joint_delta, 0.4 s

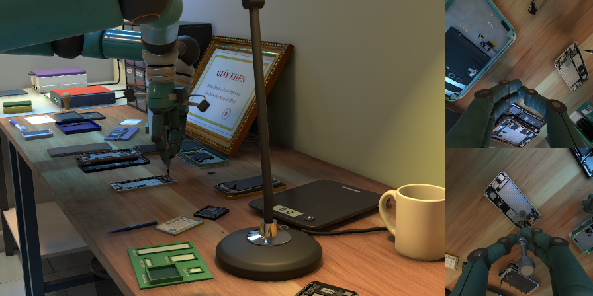R joints 122 54 -96 101 99 -72 21, 507 -96 75, 0 0 -100, 65 76 0, 4, tips 0 -10 145, 12 9 146, -12 13 145. L joints 105 33 -73 58 -79 91 -91, 563 42 38, -28 -12 -95, -70 -65 29, 0, tips 0 6 145, 12 -4 146, -12 -3 146. Torso joints 381. Base. Camera 71 -1256 391, 43 87 -25, 90 -45 -2

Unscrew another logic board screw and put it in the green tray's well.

R501502499503498505666496t500514493i500494498m500484493 Lt500498499i500502499m500502500 B500500500
